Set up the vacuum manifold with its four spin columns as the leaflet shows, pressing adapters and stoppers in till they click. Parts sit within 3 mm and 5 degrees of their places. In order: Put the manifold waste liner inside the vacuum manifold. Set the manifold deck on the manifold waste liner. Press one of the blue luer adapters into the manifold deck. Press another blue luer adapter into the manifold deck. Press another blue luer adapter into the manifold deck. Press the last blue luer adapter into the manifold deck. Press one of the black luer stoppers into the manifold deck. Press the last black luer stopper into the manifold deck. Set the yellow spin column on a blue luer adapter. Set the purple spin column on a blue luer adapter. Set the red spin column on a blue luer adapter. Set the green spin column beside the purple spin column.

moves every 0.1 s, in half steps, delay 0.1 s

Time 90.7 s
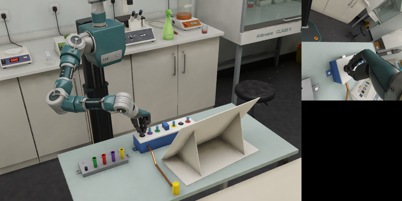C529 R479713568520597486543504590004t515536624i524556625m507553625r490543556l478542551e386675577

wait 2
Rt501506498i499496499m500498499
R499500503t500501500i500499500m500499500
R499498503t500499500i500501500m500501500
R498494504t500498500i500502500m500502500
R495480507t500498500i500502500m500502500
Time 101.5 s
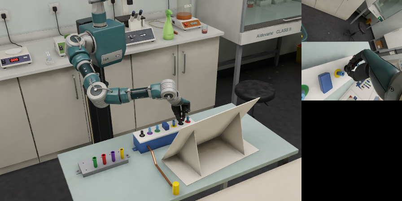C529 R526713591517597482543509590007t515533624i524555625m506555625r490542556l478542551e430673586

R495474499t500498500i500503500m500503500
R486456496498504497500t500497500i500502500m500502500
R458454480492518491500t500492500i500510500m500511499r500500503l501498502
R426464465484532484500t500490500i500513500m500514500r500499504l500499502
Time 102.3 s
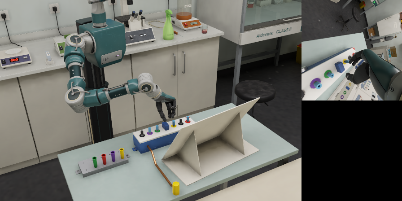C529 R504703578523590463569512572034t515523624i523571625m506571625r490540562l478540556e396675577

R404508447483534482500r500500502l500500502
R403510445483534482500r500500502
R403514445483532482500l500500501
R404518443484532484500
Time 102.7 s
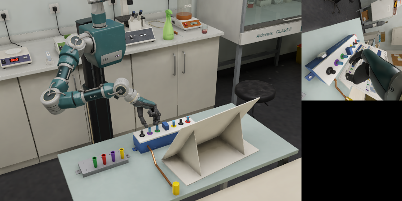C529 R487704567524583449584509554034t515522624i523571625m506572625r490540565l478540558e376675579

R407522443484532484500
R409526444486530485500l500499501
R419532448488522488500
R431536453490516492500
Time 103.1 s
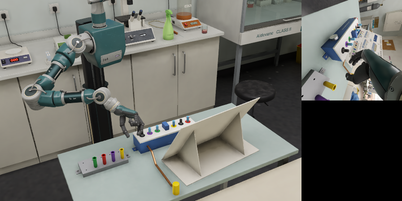C529 R467708554521574436594502533034t515522624i523571625m506572625r490540566l478540559e354672586

R451536464494510494500
R472532477l501500500
R489518490
hold
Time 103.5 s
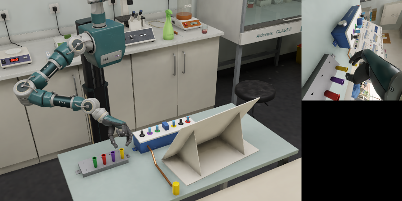C529 R455716544519570431597499526034t515522624i523571625m506572625r490540566l479539559e345669591

R499500503
hold
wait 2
R502510499t500504500i500496500m500496500
R502520496
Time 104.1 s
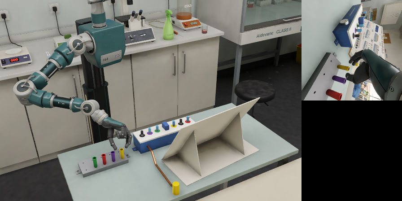C529 R455716544519570431597499526034t515522624i523571625m506572625r490540566l479539559e345669591

R504526495t500504500i500496500m500496500
R502522496t500503500i500496500m500496500
R502512499t500503500i500496500m500496500
Rt500503500i500496500m500496500
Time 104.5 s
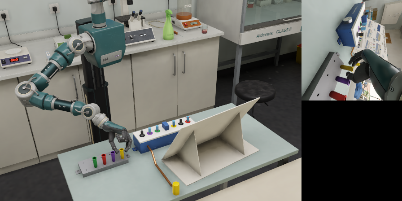C529 R456721543519570431597499526024t515527624i523566625m506566625r490540566l479539559e346671591

Rt499503500i500496500m500495500
Rt499503500i500496500m500496500
Rt500503500i500496500m500495500
Rt500503500i500496500m500495500
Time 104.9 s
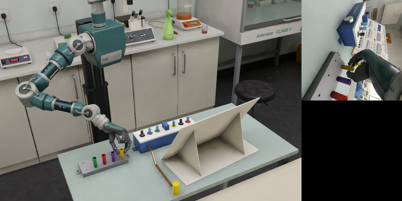C529 R456722543519570431597499526015t515531624i523561625m506561625r490540566l479539559e346672591

Rt500499500i500496500m500495500
Rt500501500i501500500m500499500
R499496503t501507498i500499499m500499498r500500499
R499484503t501512497i499498499m500498498r500500497l500500497
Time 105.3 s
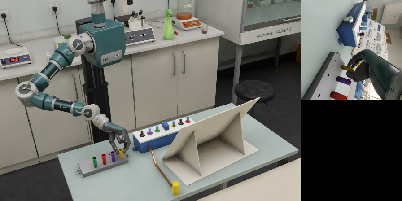C529 R456722543519570431597499526013t515530625i524558625m506557626r490540566l479539559e346671591

R505468504501500502500t501510497
R521452516501498502500t500507498i499496498m500496498r500500497l501500497
R539444531504496502500r500500497l501501498
R560442546505494501500t500505499i499496499l501501498
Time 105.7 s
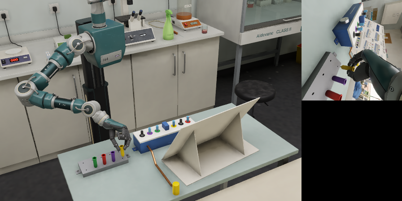C529 R458714544519571432596500527010t515533624i523558625m506558625r491540562l479539556e348670589

R577444557506492503500m500497499r500500497l500500498
R586452563506492503500l500500498
R588456564508492502500t501507498i500497499r499501498
R588462564508492502500
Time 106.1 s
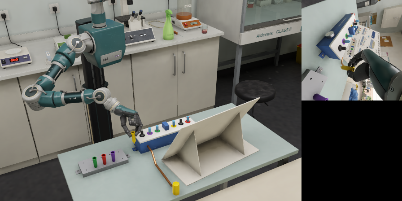C529 R472705554521574436595500531011t515532624i523558625m506558625r491540559l479540554e359674585

R588464564505492501500l500501499
R591468565505492501500
R592472567507492500500t500506499r500501499l500501499
R592478567508492502500
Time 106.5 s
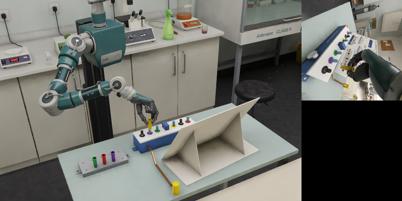C529 R493697570523578442593500537010t515533624i524558625m506558625r490541558l479541552e385680580

R589482566505492501500
R585492562505494501500
R574502556504496500500
R554514540
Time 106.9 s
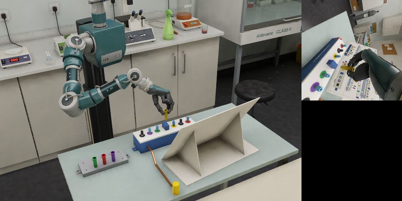C529 R509695581525581446591499541011t515532624i524558625m506558625r490542557l478541552e401682581

R531520526500498500500
R512516512
R504506507
hold
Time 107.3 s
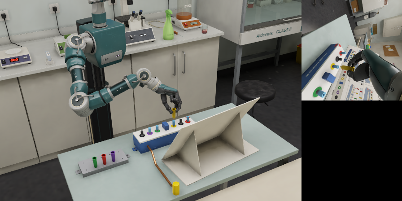C529 R517698587525581447591499543011t515532624i524558625m506558625r490542557l478541552e408684584

hold
hold
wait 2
R497502499
R496506498
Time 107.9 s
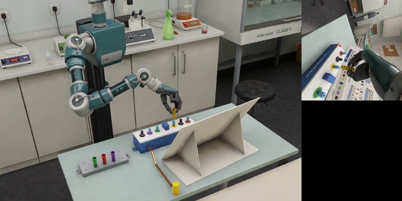C529 R517698587526581447590499543011t515532624i524558625m506558625r490542557l478541552e408684584

R497506499
R499504503
R500506504
R500510504
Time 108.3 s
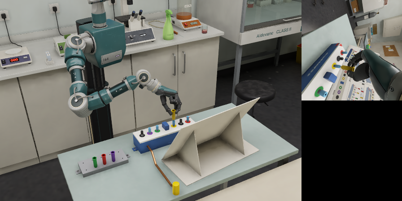C529 R517700587526581447590499543011t515532624i524558625m506558625r490542557l478541552e407685584

R501510506494500501500
R502508508489500504500
R502504508490500503500
hold
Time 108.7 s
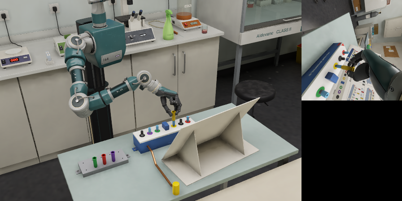C529 R517701587524579444590503543011t515532624i524558625m506558625r490542557l478541552e408685585

R499498503
Rt501507498r500501500
hold
hold
R502506503
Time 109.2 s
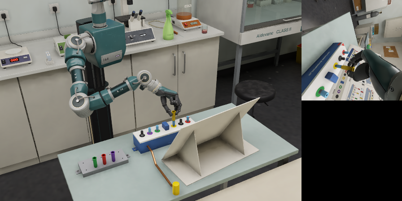C529 R517701587524579443590503542010t515533624i524558625m506558625r490542557l478541552e408685585

R500512504
R499510503
hold
hold
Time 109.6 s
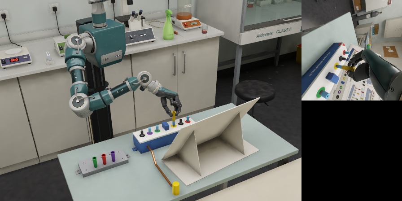C529 R517702587524578443591503542010t514533624i524558625m506558625r490542557l478541552e408686585

Rt501505499i500498500m500498500
R499502503t500502500i500499500m500499500
R499500503t500499500i500501500m500501500
Rt500499500
R501500502t500498500i500502500m500502500
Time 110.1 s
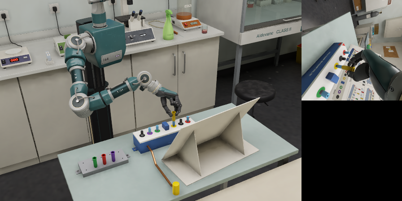C529 R517702587524578443590503542012t514531624i524559625m506559625r490542557l478541552e408686585

R500496504t500498500i500503500m500503500
R496480516t501495500i500507500m500507500r500499501l500499501
R487466526t501492500i500510500m500510500r500500503l501498503
R470460520497502499500r500500504l501498505
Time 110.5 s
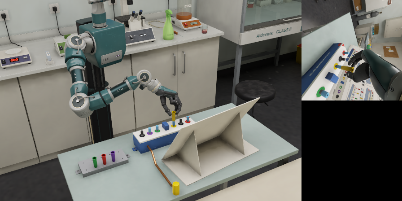C529 R516700589524579443590503542022t514528624i524564625m506564625r490542558l478541553e408685585

R448464502497504499500i500505500m500505500r500500504
R424480477496506498500r500500503l500500503
R409496456496508498500l500500503
R405508444496508498500r500500502l500500502
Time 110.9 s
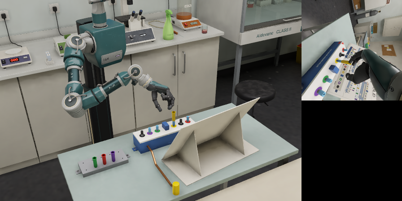C529 R504694587524577441592502540034t515522624i524571625m506571625r490542563l479539558e401684582

R407514443496508498500
R410518441496508498500r500499501l500500501
R411520439495508499500r500499501
R413522438495506499500
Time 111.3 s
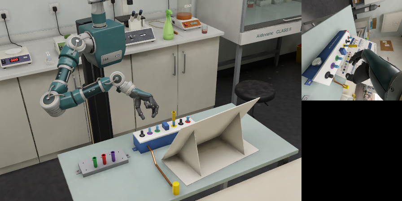C529 R482698571522574437594501533034t515522624i524571625m506571625r490541565l479539560e371679583

R413524438496506498500r500499501
R413526435496506498500
R416530436496506498500
R418534435495506499500
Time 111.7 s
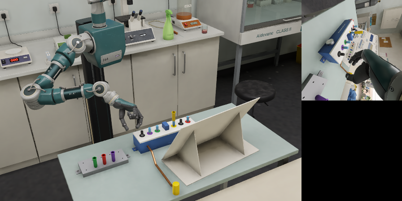C529 R464703557520572434596500530034t515522624i524571625m506571625r490540566l479539560e350669587

R420538435496506498500
R428538440497506499500
R440540449497504499500
R460538463
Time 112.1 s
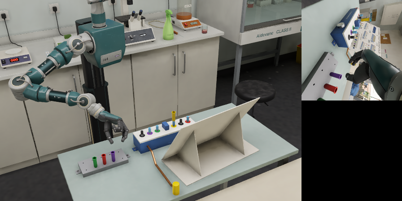C529 R450710545519571432597500526034t515522624i524571625m506571625r490540566l479539560e341662591

R477532476
R490520492
hold
hold
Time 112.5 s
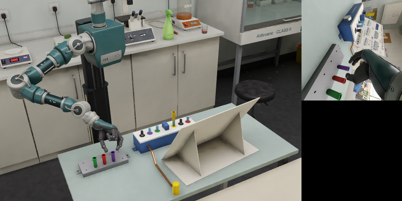C529 R446716540519570431597500526034t515522624i524571625m506571625r490540566l479539560e339660592

R502498503
hold
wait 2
R503510498t500505500i500495500m500495500
R505520493501500497500
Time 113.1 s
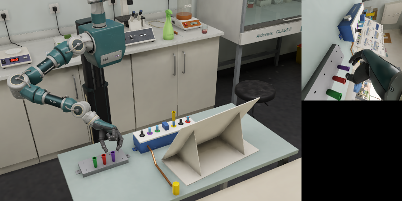C529 R446716540519570431597500526034t515522624i524571625m506571625r490540566l479539560e339660592

R504526491t500505500i500495500m500495500
R503522494500500500500t500505500i500495500m500495500
R502512499t500504500i500495500m500495500
Rt500504500i500495500m500495500
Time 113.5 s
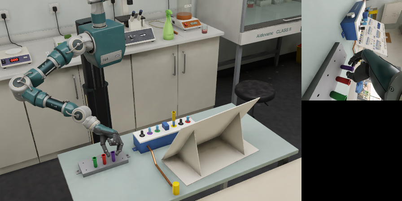C529 R447721538519570432597499526020t515529625i524564625m506564625r490540566l479539560e341663591

Rt500504500i500495500m500495500
Rt500505500i500495500m500495500
Rt500501500i500495500m500495500
Rt500503499i499498499m500499499
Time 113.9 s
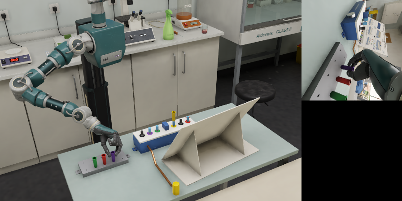C529 R447721538519570431597499526012t515532625i524558626m506558626r490540566l479539560e341664591

Rt501509497i499498498m500498498r500500499l500500498
Rt501514496i499496498m500497498r500500497l501500497
Rm499495498
R501486502t501509497r500500497l501501497
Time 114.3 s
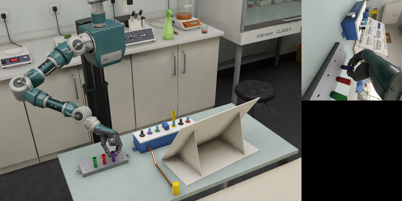C529 R447721538519570432597499526010t515534624i524559625m506559625r490540563l479539557e341664591

R503470505t501508498m500495498r500500497
R512454512501498502500t501507498m500496498r500500497l500500498
R524446525503496501500r500500497l500500498
R543440538505494501500i499496499m500497499l500500498
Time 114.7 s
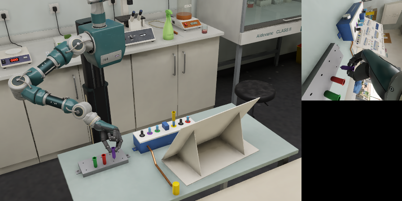C529 R448715539519571432596500527010t515533624i524559625m506558625r490540560l479540555e341662591

R558440552508492502500r500501498l500501498e527500479
R569444559509490504500m500498499
R573450562509490504500
R575458565509490504500t501507498r499501499l500501499
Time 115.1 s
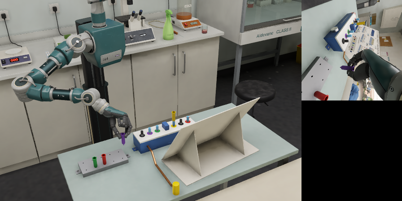C529 R460703550522575437595500532010t515534624i524559626m506558625r491541558l479540552e346662587

R574462563508490502500m500497499
R575468565508490502500r499501499
R575474565508492502500
R570484561506492503500r500501500
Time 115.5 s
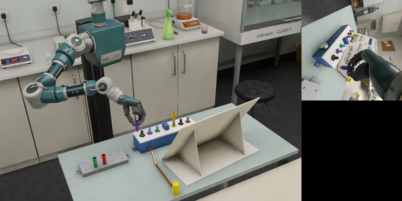C529 R476696563524579444592500539010t515534624i524559626m506558625r490542557l478541552e360668581

R561496552505494501500
R542510536
R525520523
R509516511
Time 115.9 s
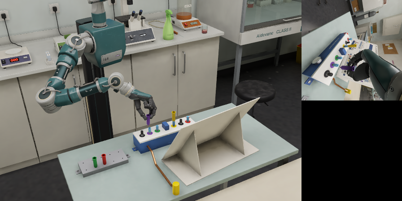C529 R487696572525581447591499542010t515534624i524559626m506558625r490543557l478541552e374674579

hold
hold
hold
R502498503
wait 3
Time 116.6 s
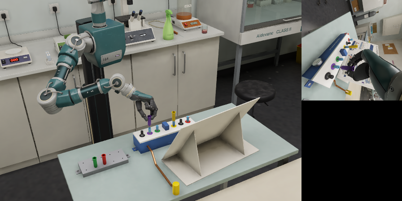C529 R488698573525581447591499542010t515534624i524559626m506558625r490543557l478541552e375675579

R501504502
R501508502
R502510503
R502510503
R499508503501500497500
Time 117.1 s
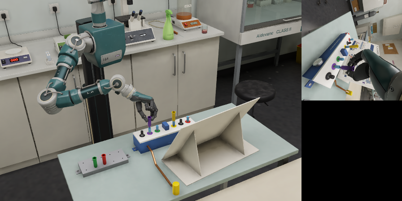C529 R488700573525581447591499542010t515534624i524559626m506558625r490543557l478541552e375676580

R497506502501500495500
R497502502500500496500
hold
hold
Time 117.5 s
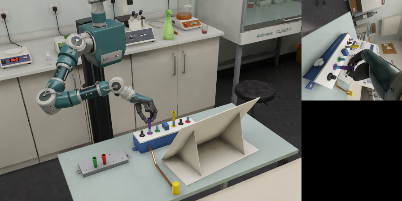C529 R487701573527581448591496542010t515534624i524559626m506558625r490543557l478541552e373676581

hold
R500506504
R500512504
hold
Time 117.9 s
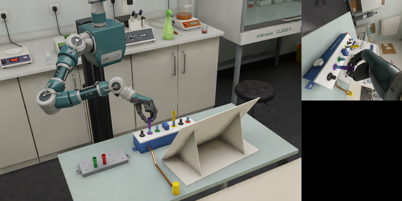C529 R487702573527581448591497542010t515534624i524559626m506558625r490543557l478541552e373677581

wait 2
Rt501503499i499498499m500499499
Rt501500500i500501500m500499500
R499500503t500499500m500501500
R499498503t500499500i500502500m500502500
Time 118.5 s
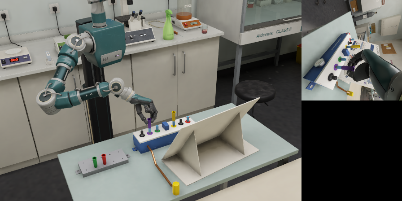C529 R488702573528580447591496542011t515533624i524559625m506558625r490543557l478541552e373677581

Rt500498500i500502500m500503500
R500494504t500497500i500503500m500503500
R495478515t500492500i500509500m500509500r500500502l500499501
R485464522t500492500i500510500m500510500l501497503
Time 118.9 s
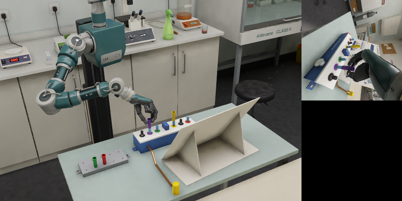C529 R487701573527581448591497542018t514530624i524563625m506562625r490543557l478541552e373676581

R465460516497502499500i500507500r500497504l501498505
R445464497495506499500r500499504l500500504
R424484473493508500500r500500502l500500503
R412504449490510499500r500500502
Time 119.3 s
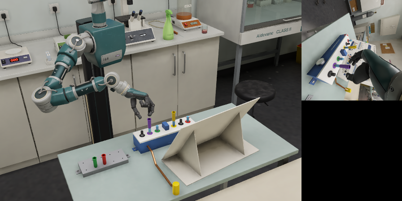C529 R481695575527579446591497540033t514523624i524571626m506571625r490541562l479539556e367673581

R410520437490510499500r500500502l500500502
R412526433492510498500t501500500r500500502
R416530431493510500500r500500502l501500502
R417534430491510501500l501500501
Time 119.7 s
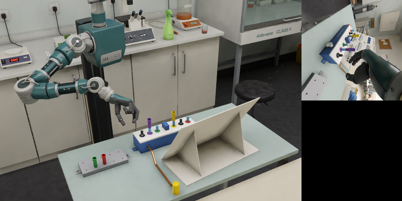C529 R462697562524576439594498534034t515522624i524571626m506571625r490541564l478539559e347663587

R422540430490508499500
R425546431492508498500r500499501
R432548435495506499500
R444550444496504500500
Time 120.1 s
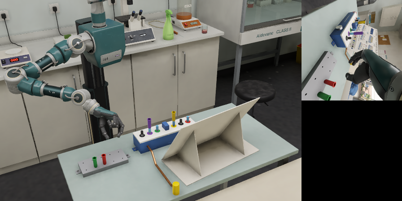C529 R443707544520571433596499528034t515522624i524571626m506571625r490540566l479539560e335651593

R462546459
R480538477498502501500
R493520492
R500508500
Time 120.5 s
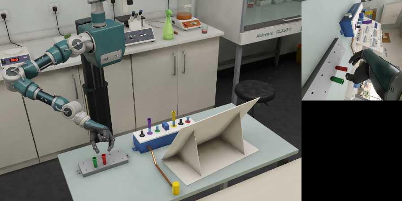C529 R437715536519570432596499526034t515522624i524571626m506571625r490540566l479539560e334652593

hold
hold
R500498504
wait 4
R501498506
hold
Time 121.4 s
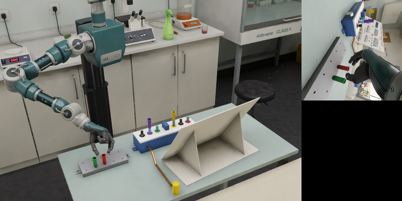C529 R436716535519570431597499526034t515522624i524571626m506571625r490540566l479539560e335652593

hold
hold
R503512498t500505500i500494500m500495500
R504524495
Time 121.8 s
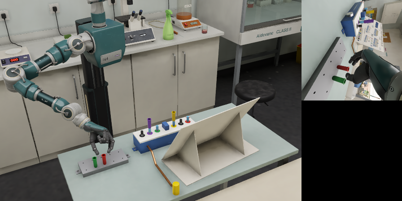C529 R436717535519570431597499526032t515524624i524570626m506570625r490540566l479539560e335653593

R506526494i500494500m500495500
R504522495t500504500i500494500m500495500
R502512499t500504500i500494500m500495500
Rt500504500i500494500m500495500
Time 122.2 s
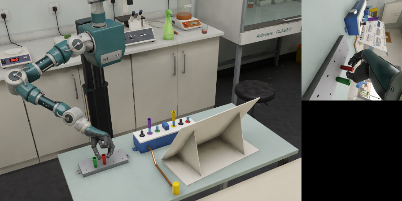C529 R437722534519570431597499526018t515529624i524562626m506563625r490540566l479539560e337656592

Rt500504500i500494500m500495500
Rt500504500i500494500m500495500
Rt499500500i500499500m500495500
Rt500503499i499497499m500499499
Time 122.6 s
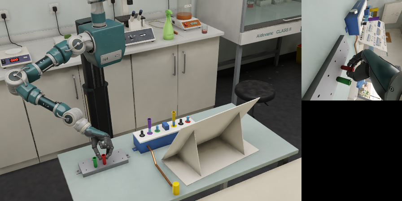C529 R437722534519570431597499526012t515531625i524557626m507558626r490540566l479539560e337656593

Rt500508498i499495498m500498498r500500499l500500499
Rt501513497i499494498m500497498r500500497l500500497
R502496503t501513497i499493498m499496498l501500497
R500484504t501510497i498494498r500500497
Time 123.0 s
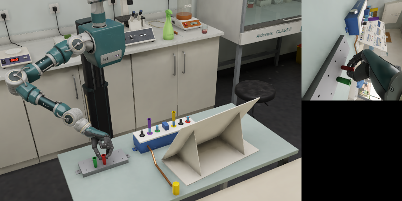C529 R437722534519570431597499526010t515533625i525557626m506559625r490540564l479539557e337656592

R502470511t501509497r500500497l501501497
R504460535500500500500t501508497r500500497
R512460560503498501500i499495498r500500497l500500498
R532460579503496501500t501508498m500497499r500501497l500500498
